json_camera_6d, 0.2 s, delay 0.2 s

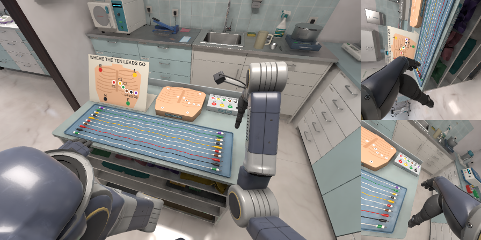R 218 -20 548, 0 70 71, 45 -64 63, 96, tips 15 -12 123, 21 106 124, 4 106 125, -13 107 122, -28 104 102. L -384 149 566, -54 37 76, -44 64 -63, 96, tips 15 12 123, 21 -106 124, 4 -106 125, -13 -107 122, -28 -104 102. Base. Camera 652, 0 -70 -71
{"right": {"position": [0.218, -0.020, 0.548], "rotation": [-0.895, -0.316, 0.315, 0.446, -0.635, 0.630], "gripper": 0.096, "thumb": [0.015, -0.012, 0.123], "index": [0.021, 0.106, 0.124], "middle": [0.004, 0.106, 0.125], "ring": [-0.013, 0.107, 0.122], "little": [-0.028, 0.104, 0.102]}, "left": {"position": [-0.384, 0.149, 0.566], "rotation": [0.716, 0.675, 0.176, -0.445, 0.636, -0.631], "gripper": 0.096, "thumb": [0.015, 0.012, 0.123], "index": [0.021, -0.106, 0.124], "middle": [0.004, -0.106, 0.125], "ring": [-0.013, -0.107, 0.122], "little": [-0.028, -0.104, 0.102]}, "base": [0.000, 0.000, 0.000]}

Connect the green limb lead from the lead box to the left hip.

{"right": {"position": [0.217, -0.021, 0.550], "rotation": [-0.895, -0.314, 0.317, 0.446, -0.633, 0.633], "gripper": 0.096, "thumb": [0.015, -0.012, 0.123], "index": [0.021, 0.106, 0.124], "middle": [0.004, 0.106, 0.125], "ring": [-0.013, 0.107, 0.122], "little": [-0.028, 0.104, 0.102]}, "left": {"position": [-0.385, 0.149, 0.568], "rotation": [0.716, 0.676, 0.175, -0.444, 0.634, -0.633], "gripper": 0.096, "thumb": [0.015, 0.012, 0.123], "index": [0.021, -0.106, 0.124], "middle": [0.004, -0.106, 0.125], "ring": [-0.013, -0.107, 0.122], "little": [-0.028, -0.104, 0.102]}, "base": [0.089, 0.054, 0.100]}
